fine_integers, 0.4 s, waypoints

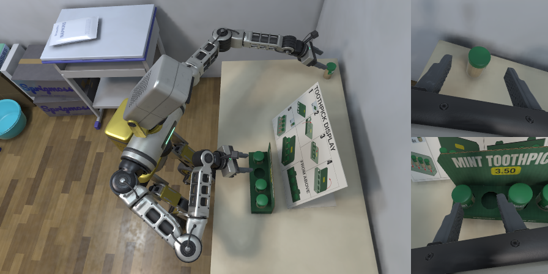R 394 49 145, 62 44 -64, 58 -82 0, 51. L 546 665 125, 75 34 -57, 41 -91 0, 79. Base. Camera 516 -357 1172, -27 39 -88, 91 39 -11
39366,4876,14487,-25138,-7985,-11702,5092,54615,66494,12524,-25675,-5505,-13338,7916,0,0,0

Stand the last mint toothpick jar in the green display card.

39407,4875,14465,-25146,-7976,-11697,5092,58777,68139,8486,-25686,-5494,-13317,5987,5,3,1
